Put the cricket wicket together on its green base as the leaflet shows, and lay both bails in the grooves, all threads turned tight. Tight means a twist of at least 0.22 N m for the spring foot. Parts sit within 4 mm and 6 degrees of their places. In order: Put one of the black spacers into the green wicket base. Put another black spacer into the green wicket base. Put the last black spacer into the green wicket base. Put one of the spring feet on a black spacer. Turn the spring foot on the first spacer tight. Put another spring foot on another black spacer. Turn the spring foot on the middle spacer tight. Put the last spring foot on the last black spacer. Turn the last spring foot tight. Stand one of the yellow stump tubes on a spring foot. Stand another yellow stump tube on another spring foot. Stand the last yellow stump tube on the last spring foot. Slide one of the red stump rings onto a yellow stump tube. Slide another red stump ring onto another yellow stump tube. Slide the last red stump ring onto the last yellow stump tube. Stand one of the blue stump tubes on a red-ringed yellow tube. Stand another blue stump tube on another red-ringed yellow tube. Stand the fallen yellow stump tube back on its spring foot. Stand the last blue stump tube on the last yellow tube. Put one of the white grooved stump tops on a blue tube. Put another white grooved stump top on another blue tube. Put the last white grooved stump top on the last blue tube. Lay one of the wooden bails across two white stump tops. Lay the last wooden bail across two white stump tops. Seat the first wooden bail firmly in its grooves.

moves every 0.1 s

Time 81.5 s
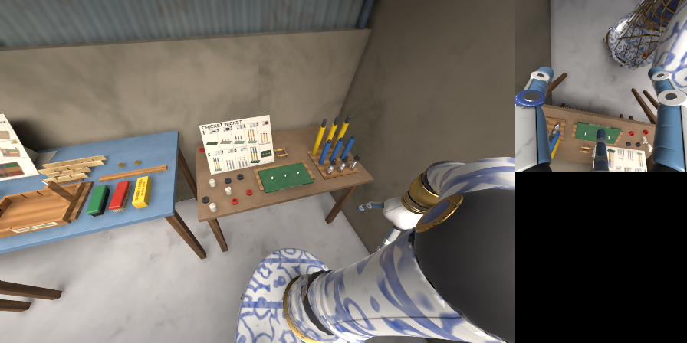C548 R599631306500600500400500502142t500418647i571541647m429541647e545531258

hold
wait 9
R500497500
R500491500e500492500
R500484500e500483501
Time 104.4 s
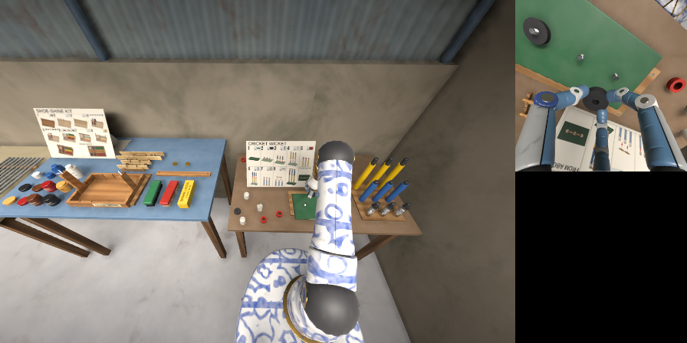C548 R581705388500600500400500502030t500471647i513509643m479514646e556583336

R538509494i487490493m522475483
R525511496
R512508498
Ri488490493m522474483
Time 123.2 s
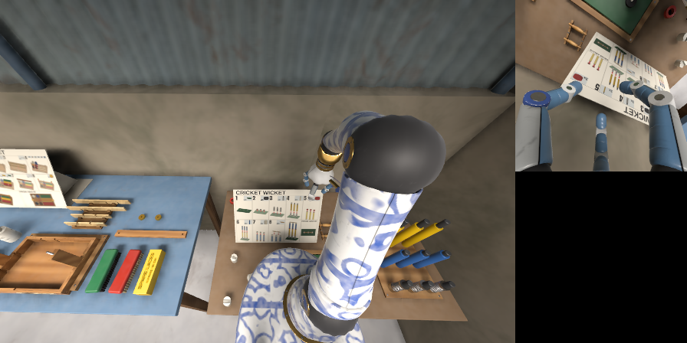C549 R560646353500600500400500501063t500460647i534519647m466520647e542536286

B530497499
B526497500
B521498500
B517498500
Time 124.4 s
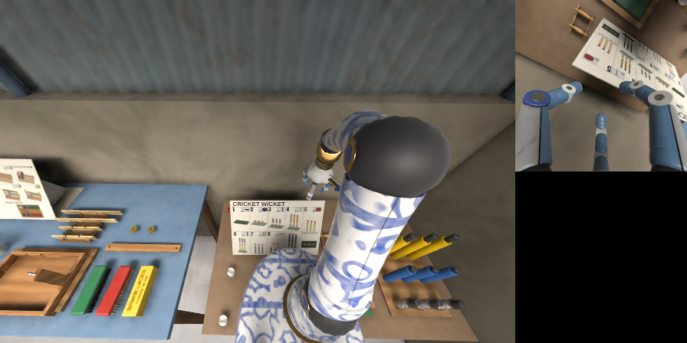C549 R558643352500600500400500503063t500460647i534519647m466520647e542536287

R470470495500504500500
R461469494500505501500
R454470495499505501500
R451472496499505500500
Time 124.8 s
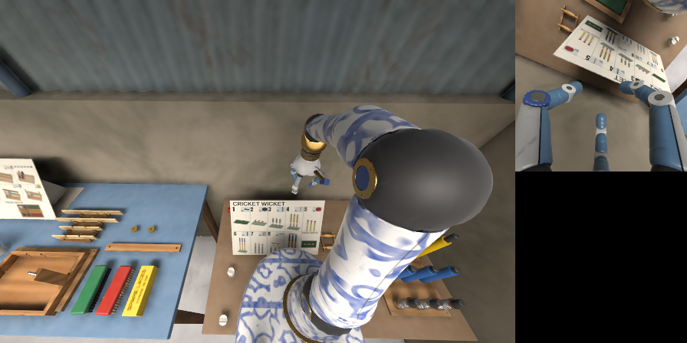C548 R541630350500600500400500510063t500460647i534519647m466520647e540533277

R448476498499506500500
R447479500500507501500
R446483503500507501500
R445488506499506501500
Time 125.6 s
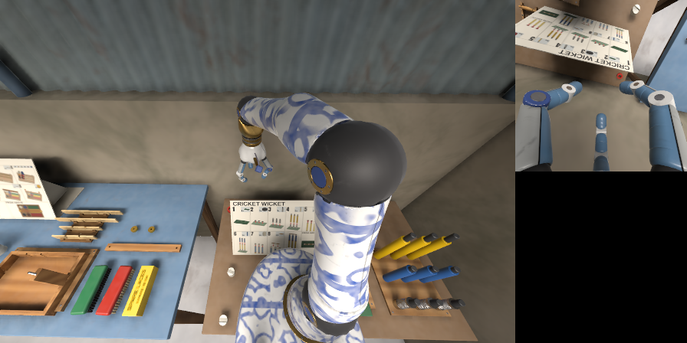C548 R495623357500600499404501529063t500460647i534519647m466520647e529536285

R454524521501507501500
R458531521501507501500
R464538521501507501500
R468543521501507501500
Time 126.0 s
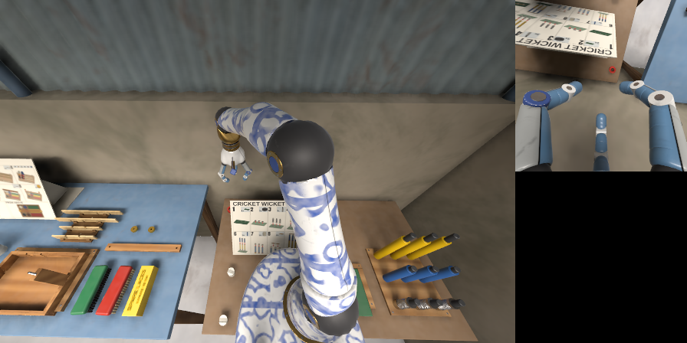C548 R478637365500600499408501539063t500460647i534519647m466520647e518544298

R473547519501506501500e473526525
R477549516501506500500
R480552514501507500500
R484554514501507501500
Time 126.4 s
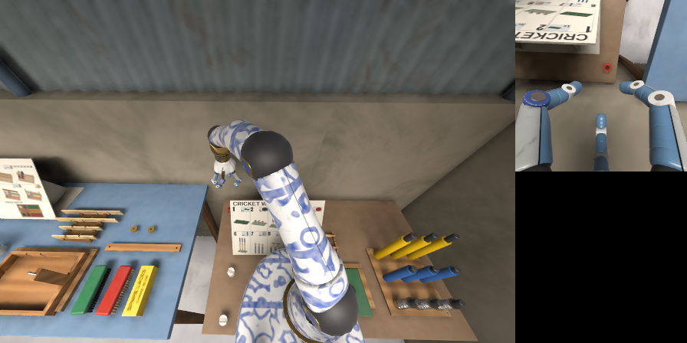C548 R468658371501600499412501548063t500460647i534519647m466520647e507556309

R488554512501507501500
R490556510501507501500
R492557508501506501500
R494557507501506501500
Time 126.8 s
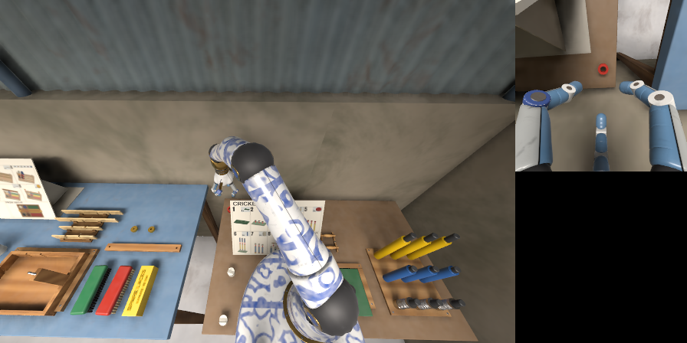C549 R464681375500600499417501556063t500460647i534519647m466520647e500570318

R495556505501506500500
R497557504501506500500
R498557504501505501500
R500554503501505501500
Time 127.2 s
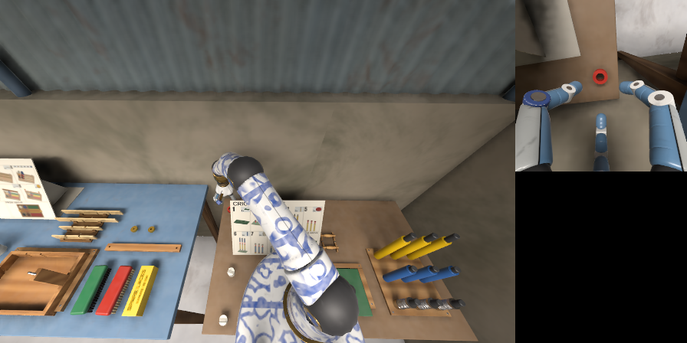C548 R462705376500600499422501563063t500460647i534519647m466520647e495586324

R501543502501504500500
R501531501
R501517501501501501500
hold
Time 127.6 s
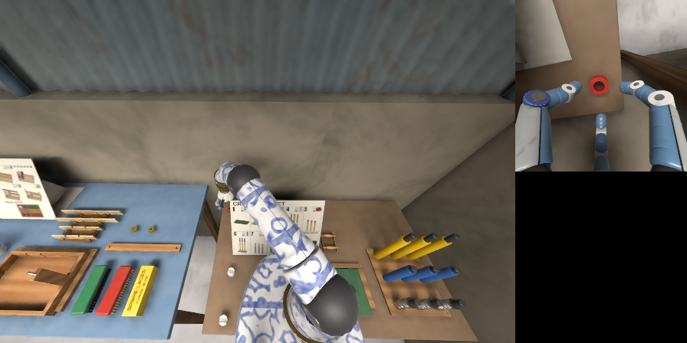C549 R462716377500600500424500565063t500460647i534519647m466520647e493597327

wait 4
R501500500
hold
hold
hold
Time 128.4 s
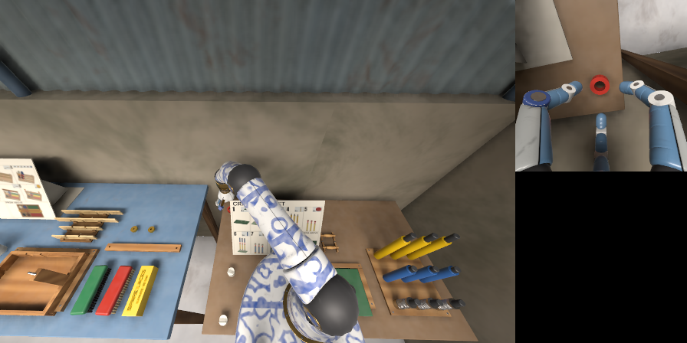C548 R462716377500600500424500565063t500460647i534519647m466520647e493596327

R501508499t500505500i495497500m505497500
R502516498
R502520499t500505500i495497500
R501518499t500505500i495497500m505497500
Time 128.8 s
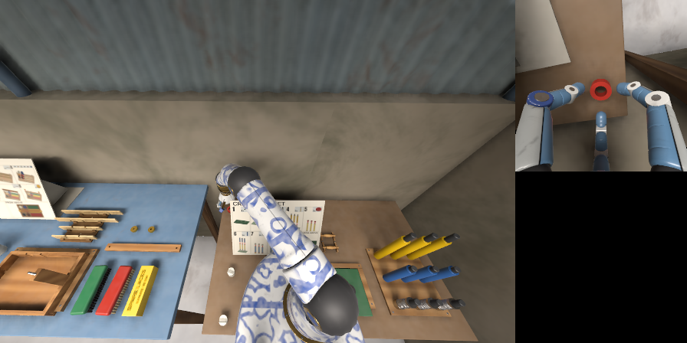C549 R463721376500600500424500565053t500465646i529517647m470518647e493600328

R501515499t500505500i495497500m505497500
R500511500t500505500i495497500m505497500
R500506500t500505500i495497500m505497500
R500502500t500505500i495497500m505497500
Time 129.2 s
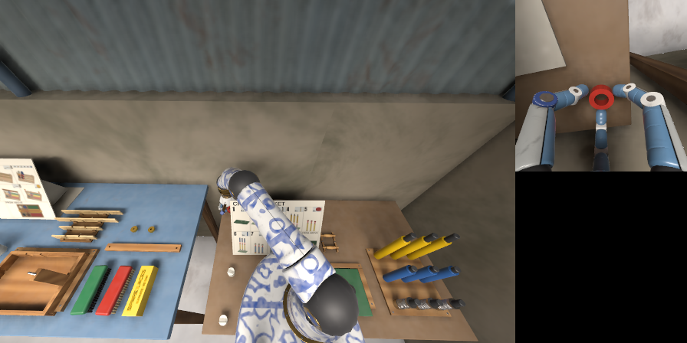C549 R463726376500600500424500565041t500471646i524514647m476514647e493605328

R500501500t500505500i495497500m505497500
Rt500505500i495497500m505497500
Rt500501500i497499499m502499499
Rt500509496i487493494m512493494
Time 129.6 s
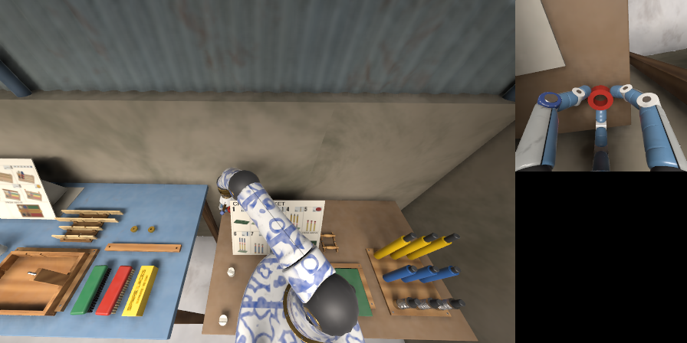C548 R463726376500600500424500565034t500474647i521512648m479513647e493605328

Rt500517492i477487487m522487487
Rt500523488i472484481m528484482
R500498500t500522489
R500490500t500521490i473484483
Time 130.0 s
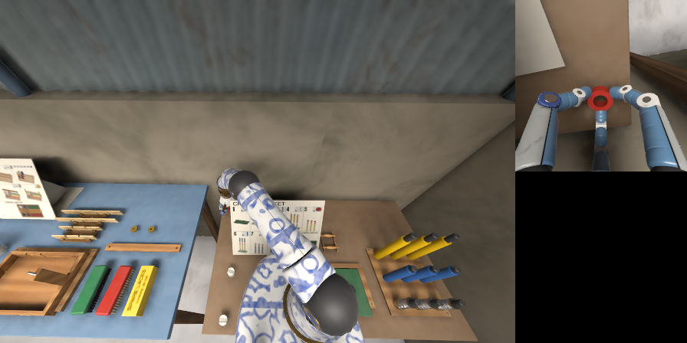C548 R463726376500600500424500565030t500476646i519511646m480512646e493605328

R501480500
R501468499i474484483
R502459499
R503453499
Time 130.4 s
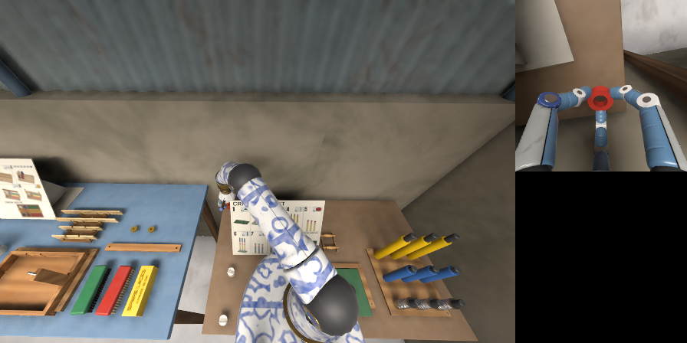C548 R463714376499600500424499565030t500476646i519511646m480512646e494594327

R505449499e504461487
R506448498e505462486
R507448497
R510448497
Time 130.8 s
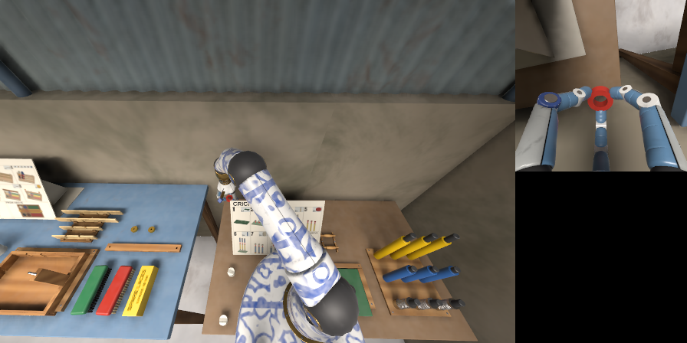C548 R465693376499600501424499565030t500476646i519511646m480512646e497578321

R512449496
R514449495
R517449494
R520451493
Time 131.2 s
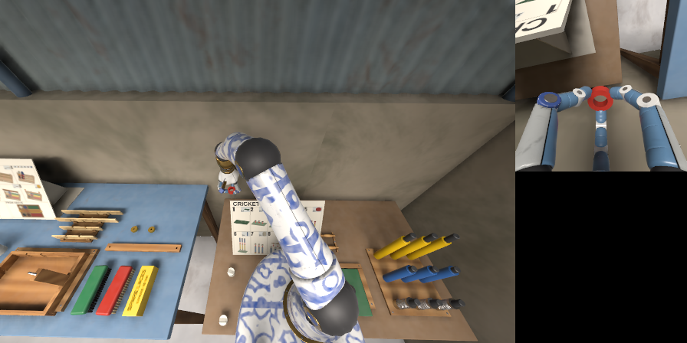C548 R471672374499600501424499565030t500476646i519511646m480512646e504563314

R523453493
R524456492
R524460492
R521470493
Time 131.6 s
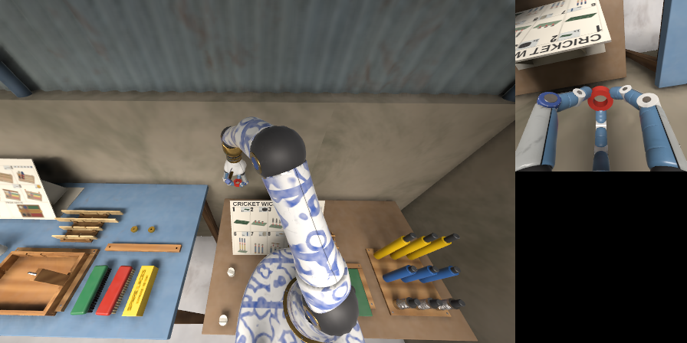C548 R481653370499600501424499565030t500476646i519511646m480512646e513551306

R516479495
R509489497
hold
hold
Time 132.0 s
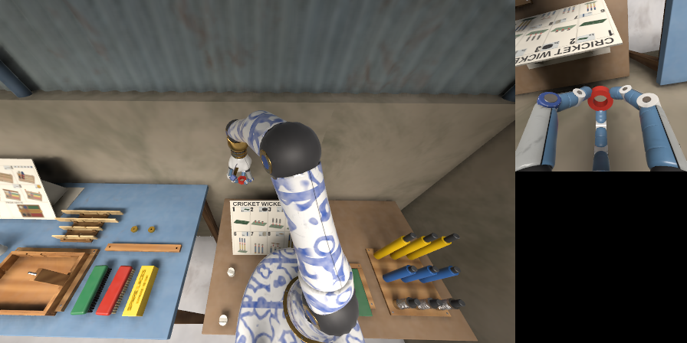C548 R485647369499600500424499565030t500476646i519511646m480512646e516547303

hold
hold
B498498502
B493494504
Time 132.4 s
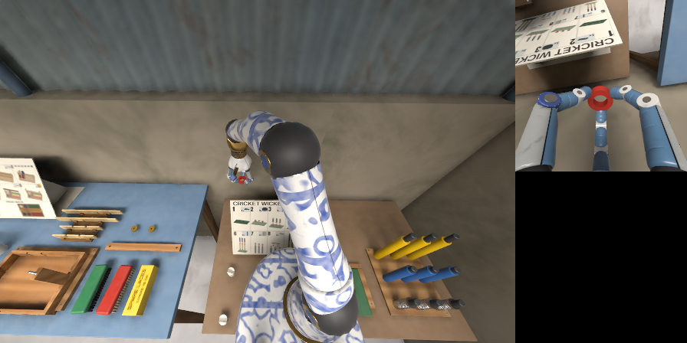C549 R485648369500600500424500565030t500476646i519511646m480512646e516548303

R501499499 B487490507
B482486510
B477482513
B473478516
